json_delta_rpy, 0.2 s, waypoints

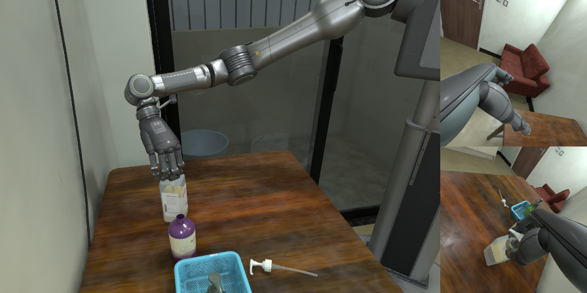R 538 -647 171, -1 -1 -100, 35 94 -1, 23, tips 18 36 148, 27 78 149, 5 77 148, -15 71 145, -33 74 130. L 643 323 329, 71 -47 -52, -51 -85 8, 114, tips 18 13 147, 25 -124 148, 5 -124 149, -15 -125 145, -33 -123 122. Camera 1051 -113 647, -72 -50 -48, -56 83 -2

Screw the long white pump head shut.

{"right": {"position": {"x": -0.7, "y": 2.3, "z": -8.1}, "rotation": {"roll": 0.4, "pitch": -0.3, "yaw": -24.8}, "grip": 0.07, "thumb": {"thumb_x": 3.2, "thumb_y": 31.8, "thumb_z": -12.4}, "index": {"index_x": -2.1, "index_y": -20.7, "index_z": -6.9}, "middle": {"middle_x": -0.2, "middle_y": -9.5, "middle_z": -3.6}, "ring": {"ring_x": 0.0, "ring_y": 1.6, "ring_z": 0.0}, "little": {"little_x": 0.1, "little_y": 0.8, "little_z": 0.0}}, "left": {"position": {"x": 1.3, "y": -1.1, "z": -0.6}}}
